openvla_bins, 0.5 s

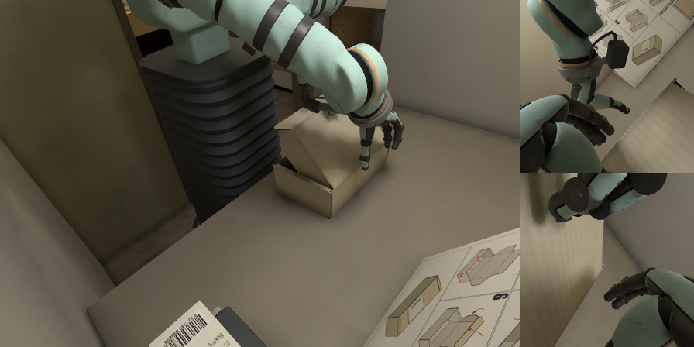R 219 -37 558, 18 80 57, 74 -49 46, 70, tips 12 -2 105, 18 80 105, 3 81 105. L 115 -129 577, 19 81 56, -64 -33 69, 45, tips 13 -11 104, 17 -68 105, 4 -68 105. Base. Camera 1286, -12 -76 -63

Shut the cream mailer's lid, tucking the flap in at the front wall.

128 145 150 128 128 127 221 128 128 128 128 128 128 128 128 128 128 128 128 128 128 128 140 127 128 128 128 128 128 128 128 128 128 128 128
